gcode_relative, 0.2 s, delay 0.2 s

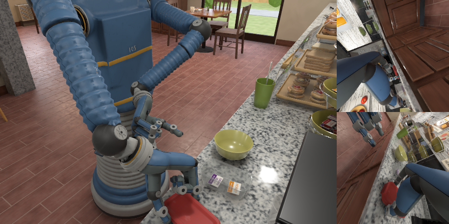R 777 -534 29, 41 -11 -91, 26 97 0, 60, tips 26 17 198, 26 133 200, 11 72 101, -19 69 90. L 584 -326 42, 97 -2 -24, 2 100 0, 76, tips 26 -5 198, 26 -144 200, 11 -70 120, -18 -65 106. Camera 1012 -936 632, -49 70 -52, 82 57 -1

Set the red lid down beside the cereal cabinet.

T1 G91 G1 X0.0 Y0.0 Z0.0 A0.0 B0.0 C0.0 S46.3
T1 M100 (thumb) -0.8 -35.8 4.9
T1 M100 (index) -3.5 33.4 4.2
T2 G91 G1 X-4.4 Y3.5 Z-2.8 A0.0 B0.0 C0.0 S76.2
